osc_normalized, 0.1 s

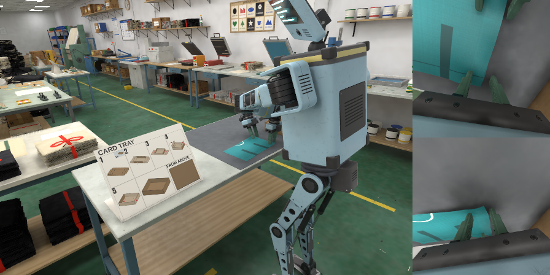R 444 -122 818, -44 0 -90, 8 -100 -4, 38. L 320 -139 816, 2 5 -100, 9 -100 -5, 39. Base. Camera -526 1073 1474, 71 -58 -40, -64 -76 -5

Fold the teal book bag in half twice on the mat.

[-0.008, 0.017, 0.000, 0.000, 0.000, 0.000, 0.47, -0.001, 0.016, 0.001, 0.000, 0.000, 0.000, 0.47, 0.000, 0.000, 0.000]
